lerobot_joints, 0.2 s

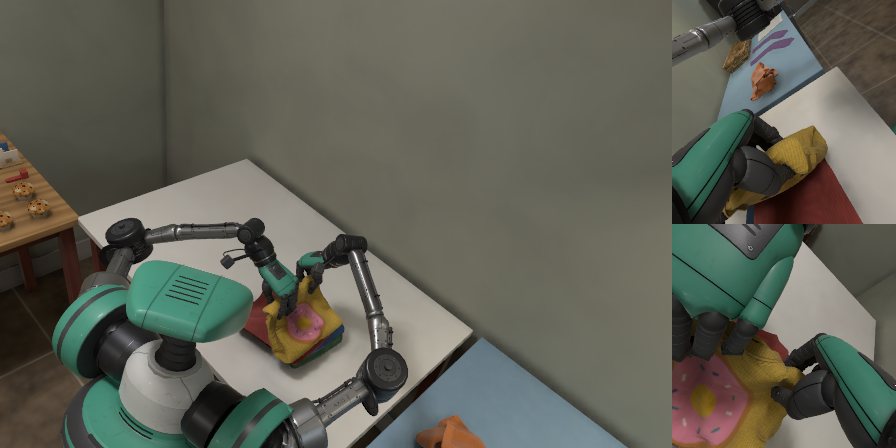R joints 111 27 -79 78 110 -79 -33, 566 -10 156, -2 -10 -99, 7 99 -10, 7, tips 17 38 123, 20 60 126, 5 59 126, -13 51 122, -28 53 109. L joints 98 42 -65 112 110 -71 -24, 438 -1 161, -1 -11 -99, 5 99 -11, 5, tips 15 -37 124, 20 -58 126, 2 -56 126, -12 -50 123, -28 -51 110. Torso joints 140. Base. Camera -355 -477 1197, 71 33 -61, 54 -82 18
{"right_j1.pos": 111.1, "right_j2.pos": 26.7, "right_j3.pos": -78.5, "right_j4.pos": 77.9, "right_j5.pos": 109.6, "right_j6.pos": -78.9, "right_j7.pos": -33.4, "right_grip.pos": 7, "right_thumb_x.pos": 16.6, "right_thumb_y.pos": 37.7, "right_thumb_z.pos": 123.4, "right_index_x.pos": 19.9, "right_index_y.pos": 60.1, "right_index_z.pos": 126.1, "right_middle_x.pos": 4.8, "right_middle_y.pos": 59.2, "right_middle_z.pos": 126.0, "right_ring_x.pos": -12.9, "right_ring_y.pos": 51.5, "right_ring_z.pos": 122.1, "right_little_x.pos": -27.5, "right_little_y.pos": 53.0, "right_little_z.pos": 109.2, "left_j1.pos": 98.0, "left_j2.pos": 42.0, "left_j3.pos": -64.7, "left_j4.pos": 111.5, "left_j5.pos": 109.5, "left_j6.pos": -71.3, "left_j7.pos": -24.0, "left_grip.pos": 5, "left_thumb_x.pos": 15.0, "left_thumb_y.pos": -37.3, "left_thumb_z.pos": 123.5, "left_index_x.pos": 20.0, "left_index_y.pos": -58.4, "left_index_z.pos": 126.5, "left_middle_x.pos": 2.3, "left_middle_y.pos": -56.1, "left_middle_z.pos": 125.8, "left_ring_x.pos": -12.4, "left_ring_y.pos": -50.5, "left_ring_z.pos": 122.6, "left_little_x.pos": -27.9, "left_little_y.pos": -50.9, "left_little_z.pos": 109.5, "t1.pos": 139.5, "forward.pos": 0.0, "left.pos": 0.0, "turn_left.pos": 0.0}

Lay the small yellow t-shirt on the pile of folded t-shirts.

{"right_j1.pos": 110.3, "right_j2.pos": 26.4, "right_j3.pos": -78.5, "right_j4.pos": 78.1, "right_j5.pos": 109.3, "right_j6.pos": -77.7, "right_j7.pos": -33.4, "right_grip.pos": 0, "right_thumb_x.pos": 20.6, "right_thumb_y.pos": 74.8, "right_thumb_z.pos": 102.8, "right_index_x.pos": 19.7, "right_index_y.pos": 34.6, "right_index_z.pos": 115.0, "right_middle_x.pos": 4.7, "right_middle_y.pos": 44.7, "right_middle_z.pos": 119.2, "right_ring_x.pos": -12.6, "right_ring_y.pos": 51.1, "right_ring_z.pos": 121.9, "right_little_x.pos": -27.4, "right_little_y.pos": 53.4, "right_little_z.pos": 109.2, "left_j1.pos": 97.6, "left_j2.pos": 42.9, "left_j3.pos": -64.8, "left_j4.pos": 112.2, "left_j5.pos": 109.2, "left_j6.pos": -71.6, "left_j7.pos": -24.4, "left_grip.pos": 0, "left_thumb_x.pos": 20.9, "left_thumb_y.pos": -75.3, "left_thumb_z.pos": 102.7, "left_index_x.pos": 19.4, "left_index_y.pos": -31.8, "left_index_z.pos": 114.3, "left_middle_x.pos": 4.5, "left_middle_y.pos": -43.0, "left_middle_z.pos": 119.1, "left_ring_x.pos": -11.1, "left_ring_y.pos": -43.5, "left_ring_z.pos": 119.2, "left_little_x.pos": -27.1, "left_little_y.pos": -51.1, "left_little_z.pos": 108.7, "t1.pos": 139.5, "forward.pos": 0.0, "left.pos": 0.2, "turn_left.pos": 0.0}
